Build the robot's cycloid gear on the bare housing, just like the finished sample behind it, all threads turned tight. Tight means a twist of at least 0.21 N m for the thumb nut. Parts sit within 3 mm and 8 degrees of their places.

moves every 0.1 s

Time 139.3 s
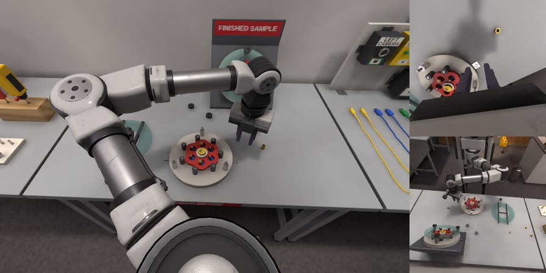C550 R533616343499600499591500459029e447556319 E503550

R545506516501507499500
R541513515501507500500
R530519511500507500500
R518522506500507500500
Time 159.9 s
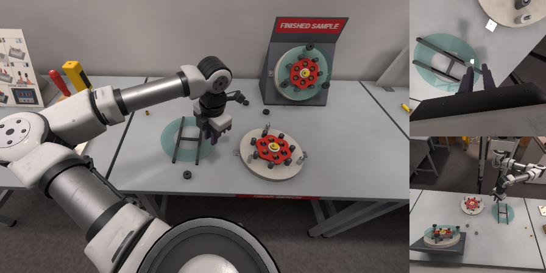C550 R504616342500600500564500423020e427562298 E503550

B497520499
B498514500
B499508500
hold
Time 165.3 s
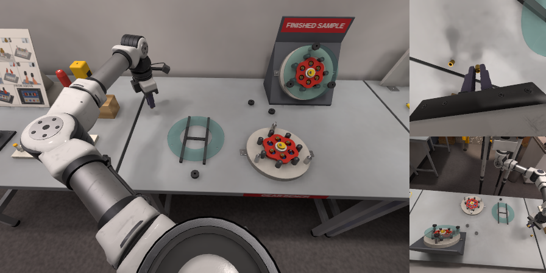C550 R446621394500600500557500417012e431568305 E503550

R536469485500505499500e498488496
R547481481500507499500e498494497
R552492479499507500500e500497499
R554498478499507500500e502498502
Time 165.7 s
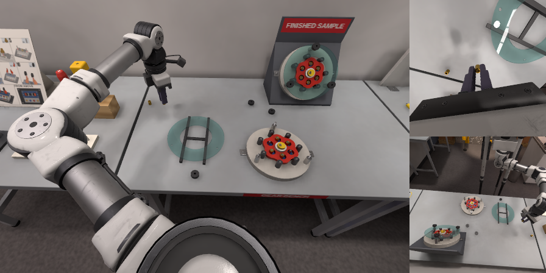C550 R460613388500600500550500414012e430564304 E503550

R554499478499507500500e504500505
R554500478500507499500e504500505
R554501478500507499500e508499510
R554500478500506500500e510500512
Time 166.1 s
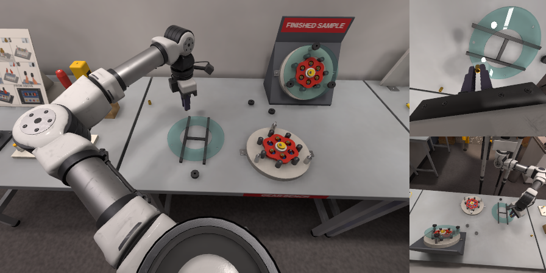C550 R485613378500600500541500409012e432564306 E503550

R554500478499506500500e513497514
R554500477499507500500e514499515
R554500477500507499500e517498517
R554500478500507499500
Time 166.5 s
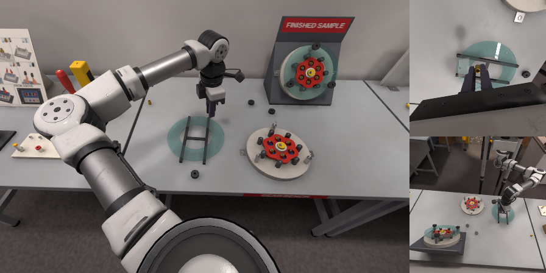C550 R507612369500600500532500405012e438563312 E503550

R554500478500507500500
R554500478500507500500
R554500477500506500500
R553500478499506499500
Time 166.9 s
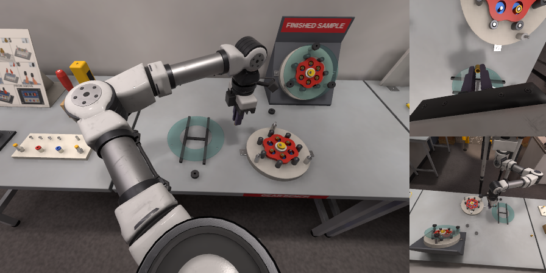C550 R529613360499600500523500403012e449561321 E503550

R553500478500507499500
R550504479500507500500
R545508481500507500500
R534514486500507500500
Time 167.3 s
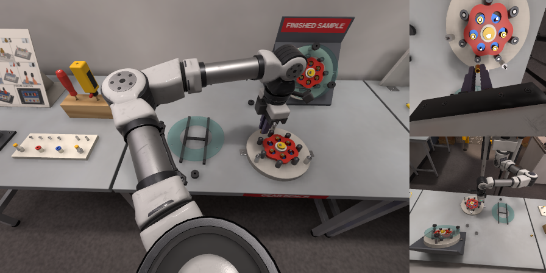C550 R550614351499600500513500401012e463560329 E503550

R522517491500506499500
R510515495
R503510498
R501505500500501500500
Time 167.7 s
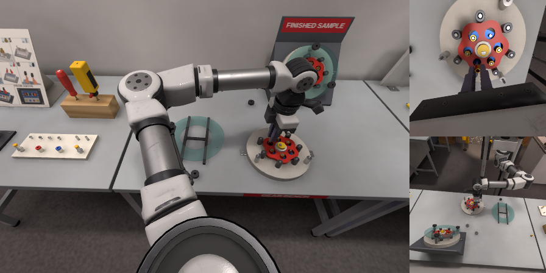C550 R555620349500600500508500400012e467563332 E503550

hold
R500500500500500500500
hold
hold
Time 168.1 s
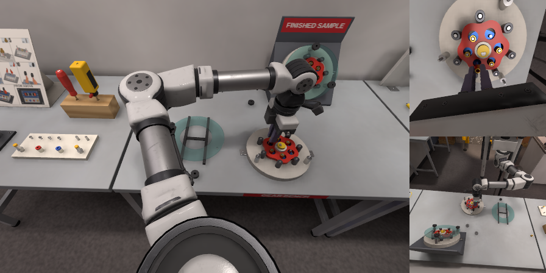C550 R556620349500600500508500400012e468563332 E503550

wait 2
R500500501
R499501502
R499503502
R500505501
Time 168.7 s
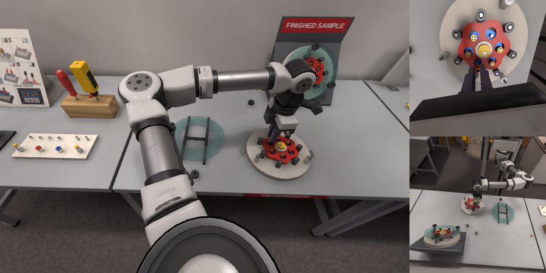C550 R555621349500600500508500400012e467564332 E503550

R500506500
R500506500
R500506500
R500506500
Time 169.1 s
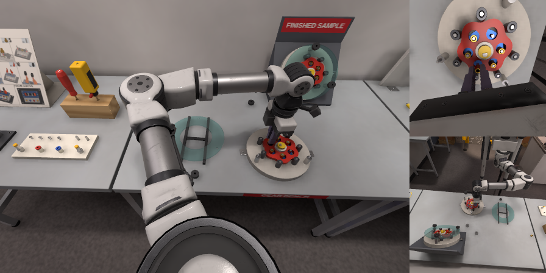C550 R555623349500600500508500400012e467565332 E503550

R500506500
R500506500
R500506500
R500505500
